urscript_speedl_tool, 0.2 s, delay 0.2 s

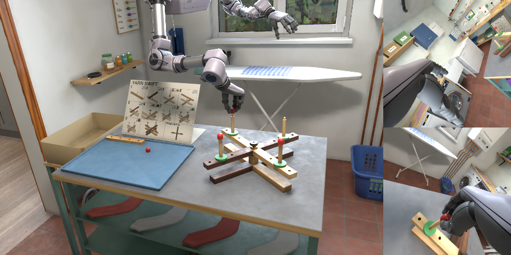R 140 483 1242, 1 100 3, 80 -2 60, 14, tips 15 32 124, 22 61 125, 5 61 125, -12 43 56, -28 40 51. L 483 255 1720, 35 91 -24, -36 36 86, 96, tips 15 12 123, 26 -105 124, 5 -106 125, -16 -106 122, -40 -102 103. Base. Camera 691, -3 41 91, 100 7 0

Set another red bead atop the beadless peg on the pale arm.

speedl(in_tool([0.000, -0.001, 0.027, 0.00, 0.00, 0.00]), a=5) # right
rq_move(255) # right
set_thumb([0.000, 0.000, 0.000]) # right
set_index([0.000, 0.000, 0.000]) # right
set_middle([0.000, 0.000, 0.000]) # right
set_ring([0.000, 0.000, 0.000]) # right
set_little([0.000, 0.000, 0.000]) # right
speedl(in_tool([0.000, 0.000, 0.000, 0.00, 0.00, 0.00]), a=5) # left
rq_move(0) # left
set_thumb([0.000, 0.000, 0.000]) # left
set_index([0.000, 0.000, 0.000]) # left
set_middle([0.000, 0.000, 0.000]) # left
set_ring([0.000, 0.000, 0.000]) # left
set_little([0.000, 0.000, 0.000]) # left
set_base([0.000, 0.000, 0.00])
